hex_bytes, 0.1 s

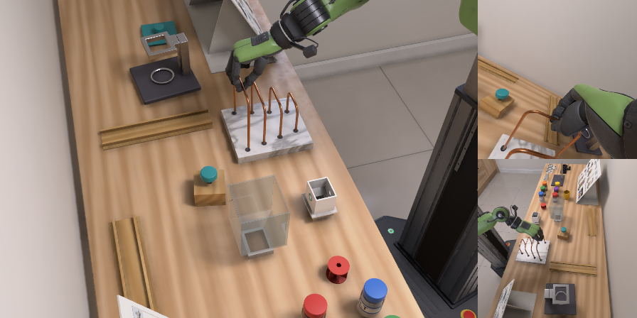R 4 892 998, -23 97 -8, -97 -24 -7, 0, tips 15 42 124, 23 52 125, 6 52 125, -10 41 61. Base. Camera 1067, 0 76 66, 100 0 0

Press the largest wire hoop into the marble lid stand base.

800800800800800800FFF800800800800800800800800800800800800800800800
